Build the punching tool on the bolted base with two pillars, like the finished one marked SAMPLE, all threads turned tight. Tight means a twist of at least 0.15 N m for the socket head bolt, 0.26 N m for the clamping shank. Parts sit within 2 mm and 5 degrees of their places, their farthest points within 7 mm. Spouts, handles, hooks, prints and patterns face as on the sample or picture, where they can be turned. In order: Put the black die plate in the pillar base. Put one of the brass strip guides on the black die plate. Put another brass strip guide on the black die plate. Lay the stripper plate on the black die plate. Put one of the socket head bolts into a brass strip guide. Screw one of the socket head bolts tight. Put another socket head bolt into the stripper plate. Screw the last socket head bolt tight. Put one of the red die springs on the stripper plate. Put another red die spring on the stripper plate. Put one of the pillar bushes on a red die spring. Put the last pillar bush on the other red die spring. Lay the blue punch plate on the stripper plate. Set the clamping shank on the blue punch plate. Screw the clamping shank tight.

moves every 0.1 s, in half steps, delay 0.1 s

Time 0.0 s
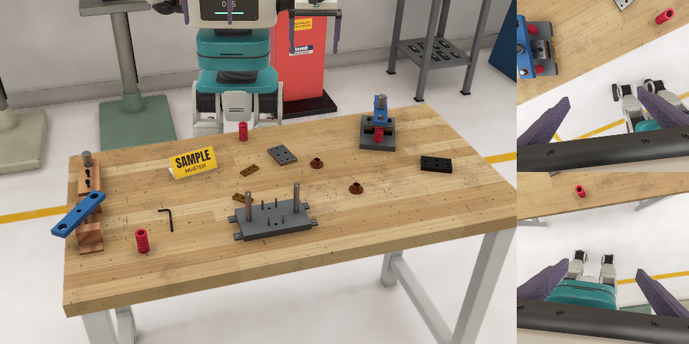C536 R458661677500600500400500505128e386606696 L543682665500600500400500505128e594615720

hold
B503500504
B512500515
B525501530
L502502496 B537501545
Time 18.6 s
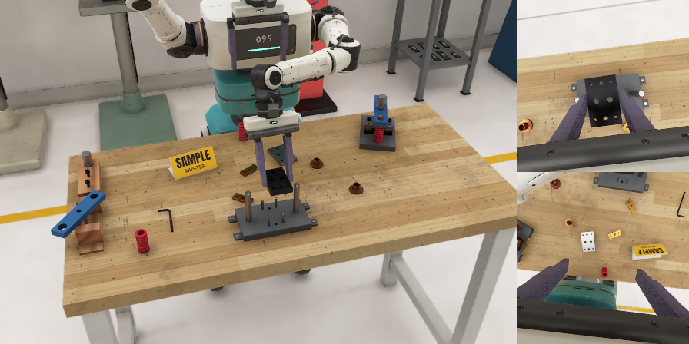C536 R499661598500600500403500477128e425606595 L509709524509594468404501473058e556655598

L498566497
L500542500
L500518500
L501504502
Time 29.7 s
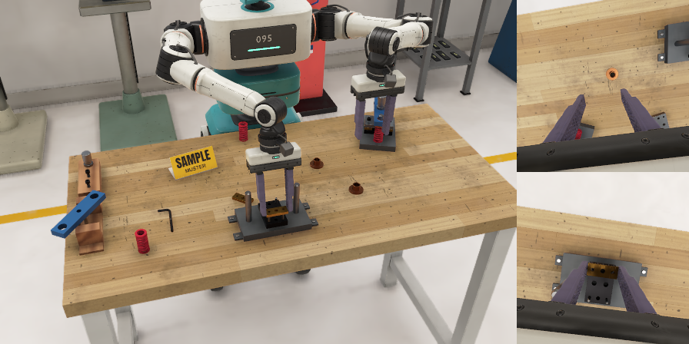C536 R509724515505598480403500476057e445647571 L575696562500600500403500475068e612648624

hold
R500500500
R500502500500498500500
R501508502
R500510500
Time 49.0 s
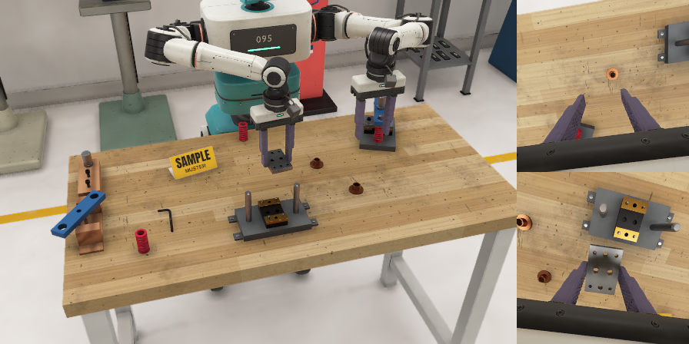C536 R510711549500600501405500468058e439636574 L575696562500600500403500475068e612649624

R489502407497508499500
R491524420497508499500
R494548444
R497564466498502501500
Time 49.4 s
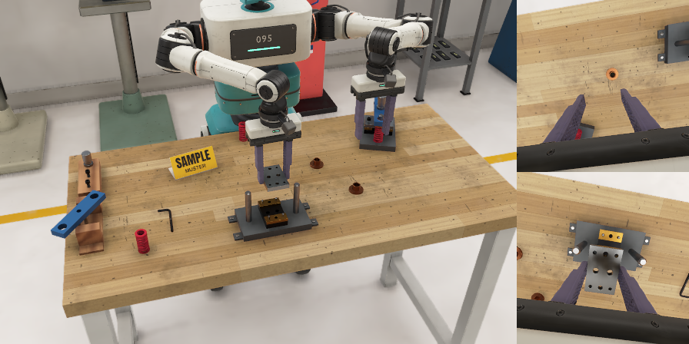C536 R507711529500600501404500474058e446641573 L575696562500600500403500475068e612649624

R499562484498502501500
R501550494
R503528501
R501512502
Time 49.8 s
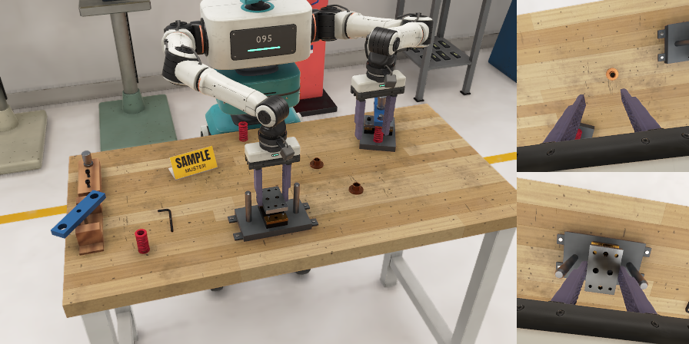C536 R507724524500600500403500475058e449649572 L575696562500600500403500475068e612649624

hold
hold
hold
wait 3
R501496502
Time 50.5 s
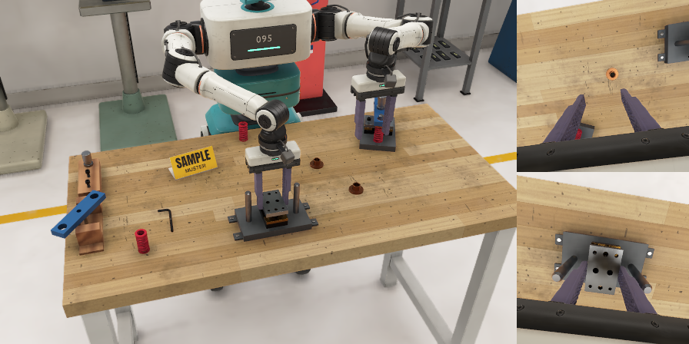C536 R507726525500600500403500475058e449650572 L575696562500600500403500475068e612649624

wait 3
R500498500
R499502498
R499506498
R500508500
R501510502
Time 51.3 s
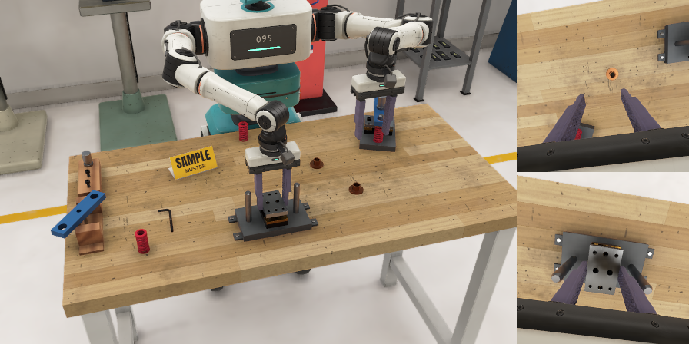C536 R507726524500600500403500475058e449650571 L575696562500600500403500475068e612649624

R501512502
R500510500
R500506500
R500502500
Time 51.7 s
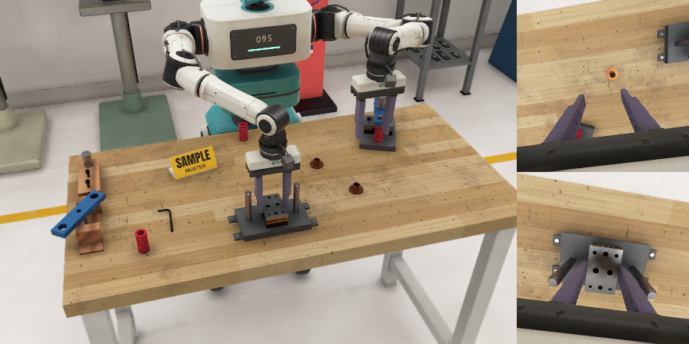C536 R507729525500600500403500475058e449651571 L575696562500600500403500475068e612649624

hold
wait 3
R498500501
hold
hold
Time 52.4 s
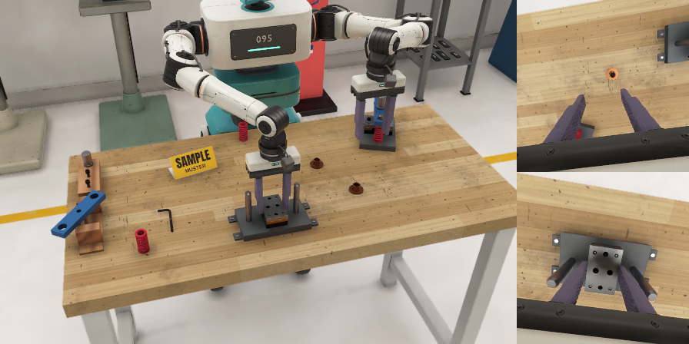C536 R507729525500600500403500475058e449652571 L575696562500600500403500475068e612649624

R500500500
hold
R500502500500500500510
hold
R500500500
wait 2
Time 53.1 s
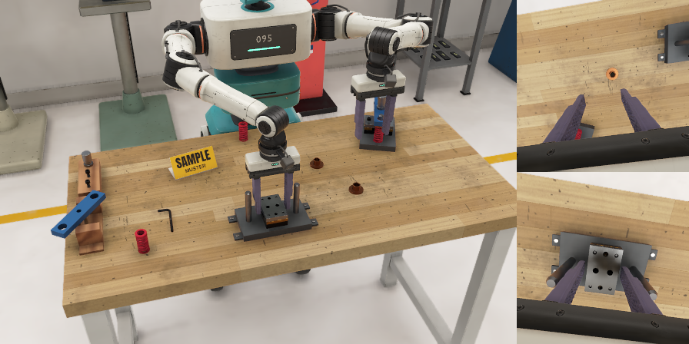C536 R507730525500600500403500475068e449652571 L575696562500600500403500475068e612649624

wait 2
R500496500
R500490500
R500470500
R500450500
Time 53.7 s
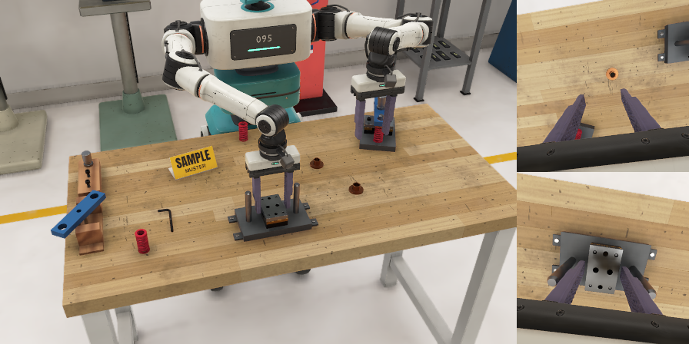C536 R507729525500600500403500475068e449651571 L575696562500600500403500475068e612649624

R498424501
R494410502
R480416506500502500500
R460436512500504500495e458454508
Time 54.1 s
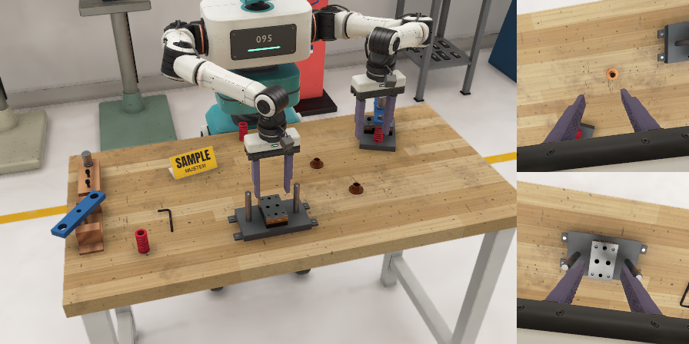C536 R506713525500600500403500475068e448644572 L575696562500600500403500475068e612649624

R434462519500508500500e426462508
R415486527500510500495
R401504531502510499500
R395510533503510501495
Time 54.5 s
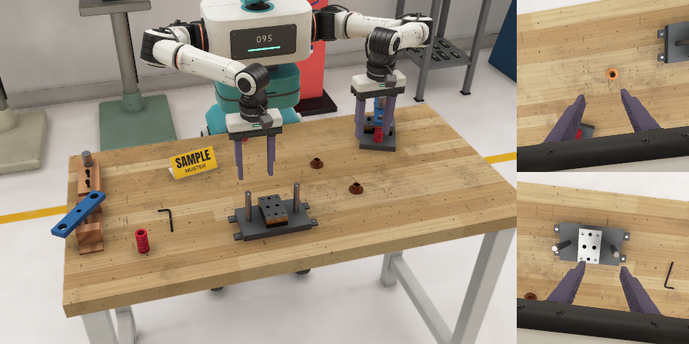C536 R493704529500600499402500480063e433636574 L575696562500600500403500475068e612649624

R393512534503512501500
R392510532501512502495
R392512532501512502500e405504541
R393512534501512502495e409506547
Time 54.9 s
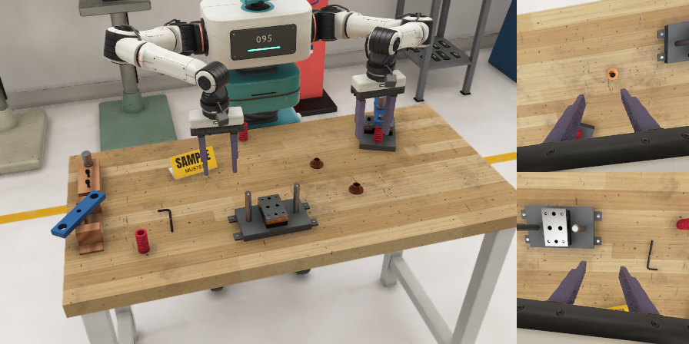C536 R470706536501600499401501488057e409637580 L575696562500600500403500475068e612649624

R393512534501512502500e411514553
R393510534501512502495
R394510531501510502500
R395512533503510501495
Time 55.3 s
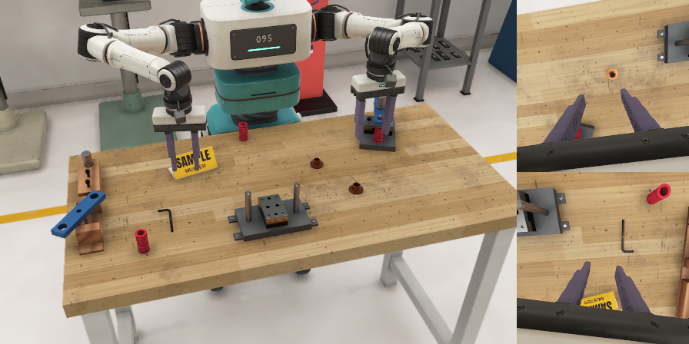C536 R447709543500600499400500497047e389640592 L575696562500600500403500475068e612649624

R393512534503512501500
R393512534501512502495
R393510534501512502500
R392510532501512502496
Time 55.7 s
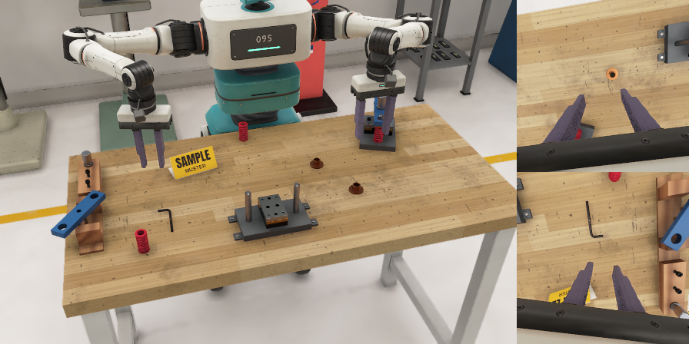C536 R427711550501600500400501505037e373649607 L575696562500600500403500475068e612649624

R392512532501512502500
R394512531501512502500
R395510533499512503500
R395512533498510501500
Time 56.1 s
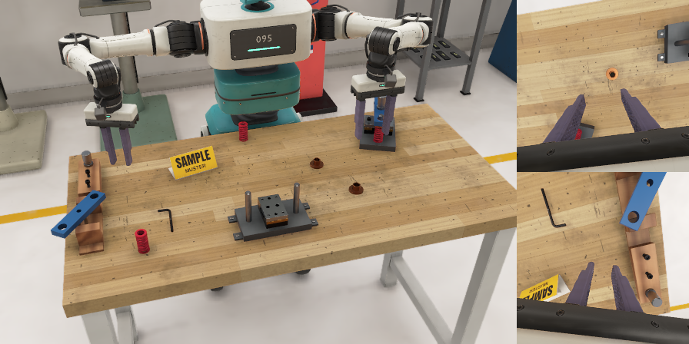C536 R400714558501600500401501515033e365660623 L575696562500600500403500475068e612649624

R403516530500510500500e490544554
R412522526501510502500e496540541
R437524517
R462526511501504502500
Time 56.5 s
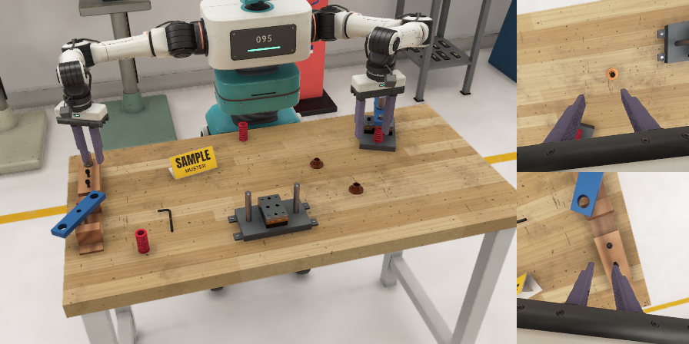C536 R379717565501600499403501522033e362670636 L575696562500600500403500475068e612649624

R480520506
R492510503
hold
hold
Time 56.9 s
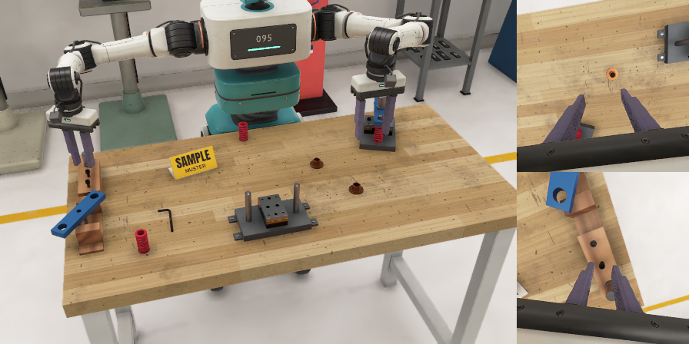C536 R374721566501600500403501524033e362672638 L575696562500600500403500475068e612648624

R502500499
hold
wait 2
R501508502
R502518503
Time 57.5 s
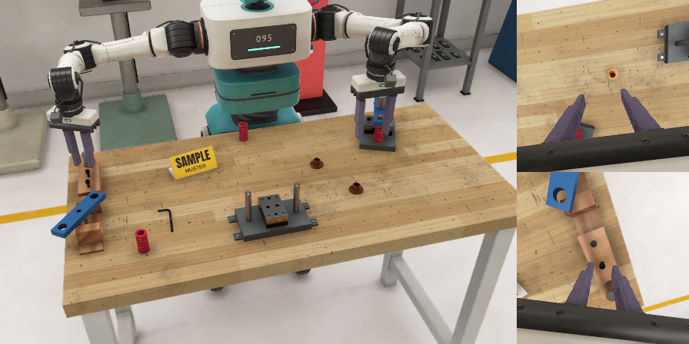C536 R374722566500600500403500524033e362672638 L575696562500600500403500475068e612648624

R502528503
R501530502
R500524500
R500516500
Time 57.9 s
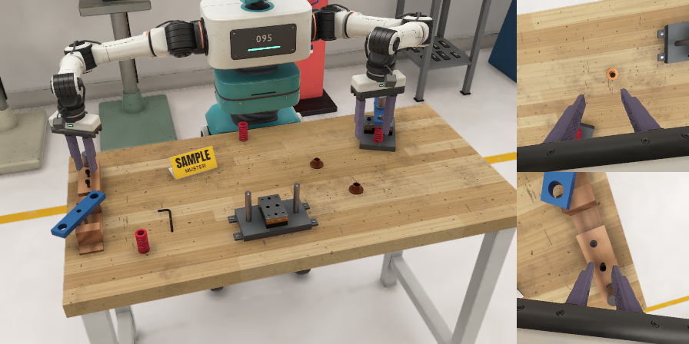C536 R374727567500600500403500524033e362672640 L575696562500600500403500475068e612648624

R500508500
hold
hold
R500500500500500500467
hold
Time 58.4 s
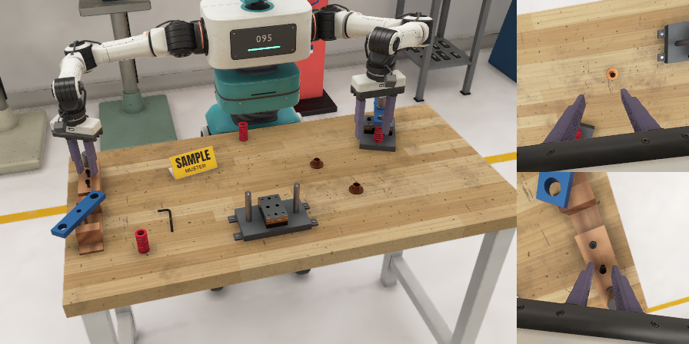C536 R374729567500600500403500524033e362672640 L575696562500600500403500475068e612648624

hold
hold
hold
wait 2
R499496498501500502504
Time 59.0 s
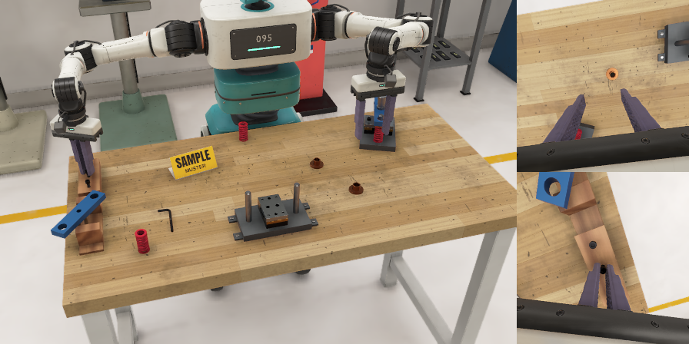C536 R374729567500600500403500524012e362672640 L575696562500600500403500475068e612648624

R499490498
R502470499
R503450501
R509430499500498500500
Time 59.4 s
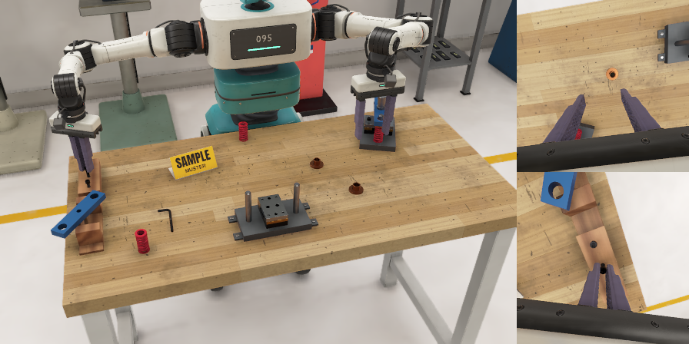C536 R374724566500600500403500524012e362672639 L575696562500600500403500475068e612648624

R521422496500496500500e502490475
R545434488500492500500
R567452482500488500500
R588472478500482500500
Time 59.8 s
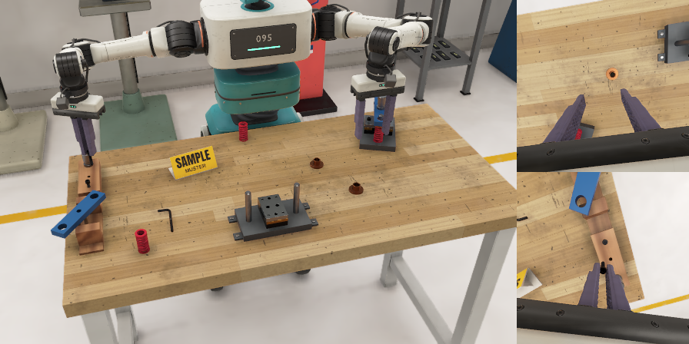C536 R381710565499600500402500520012e362669634 L575696562500600500403500475068e612648624

R602486474500480500500
R607494471501480497500
R609498470501478497500
R610502471499478498500
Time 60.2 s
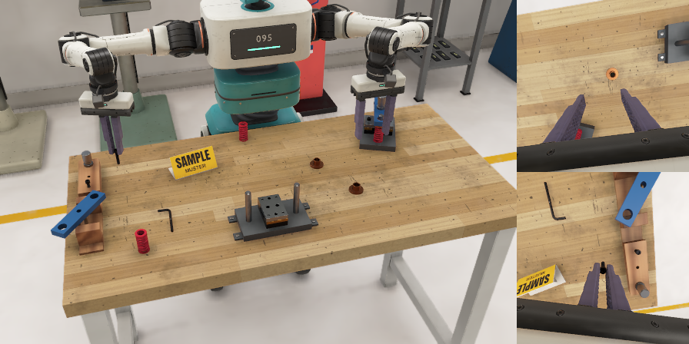C536 R403707559499600500400499505012e365659623 L575696562500600500403500475068e612648624

R611504473499478498500
R610504471499478498500
R609506470499480498500e552454433
R609506470501480497500
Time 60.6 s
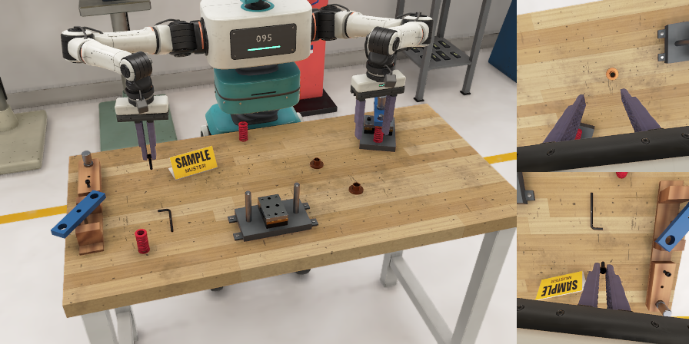C536 R427707553499600500401499488012e373649607 L575696562500600500403500475068e612648624

R609504470499478498500
R610504471499478498500
R608504472499478498500
R607504471498478497500e581482445
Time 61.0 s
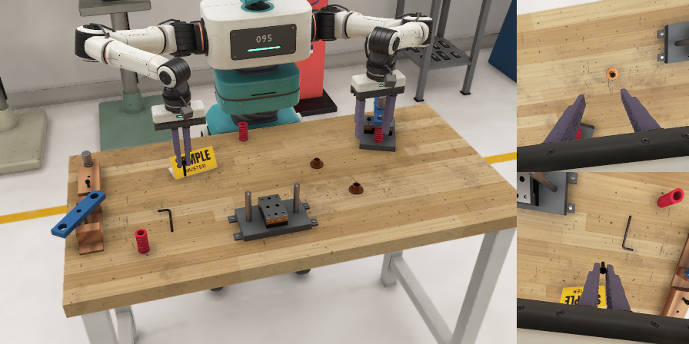C536 R451709547499600500404499473012e388641592 L575696562500600500403500475068e612648624

R610504471498480497500e587482450
R608504472499480498500
R608504472499478498500
R607504471499478498500
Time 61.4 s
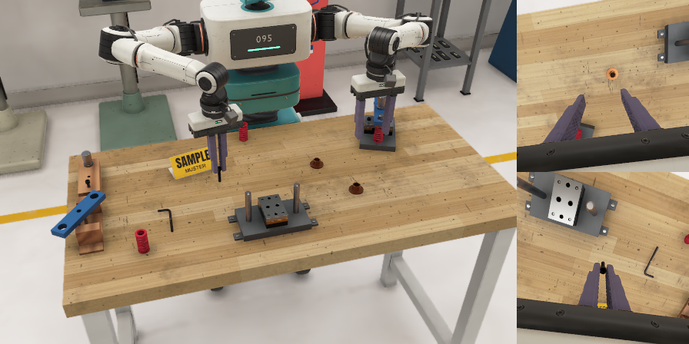C536 R474710541500600500409500458012e408637580 L575696562500600500403500475068e612648624

R606506472499480498500
R600510473497480499500
R589514475497482499500
R565520482497488499500
